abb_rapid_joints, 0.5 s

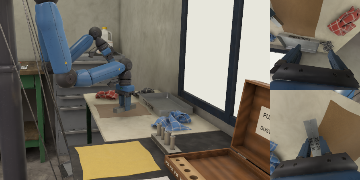R joints -20 6 97 0 -102 -10, 448 -85 851, 0 0 -100, -50 87 0, 32. L joints -10 -6 138 -5 -103 7, 449 171 1028, 50 0 -87, 0 100 0, 94. Torso joints 736. Base. Camera 80 -1522 1289, 27 93 -23, 96 -28 1
T_ROB_R: MoveAbsJ [-19.7,5.6,96.6,-0.2,-102.4,-10.4], vmax, fine, tool0;
T_ROB_R: g_MoveTo 31.7;
T_ROB_L: MoveAbsJ [-9.9,-5.5,137.8,-5.1,-102.8,7.2], vmax, fine, tool0;
T_ROB_L: g_MoveTo 94.0;
Set_torso [736.3];
Set_base [0.0,0.0,0.0];

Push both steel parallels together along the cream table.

T_ROB_R: MoveAbsJ [-25.3,6.6,96.0,0.1,-102.5,-25.0], vmax, fine, tool0;
T_ROB_R: g_MoveTo 0.4;
T_ROB_L: MoveAbsJ [-9.9,-5.6,137.9,-5.1,-102.7,7.2], vmax, fine, tool0;
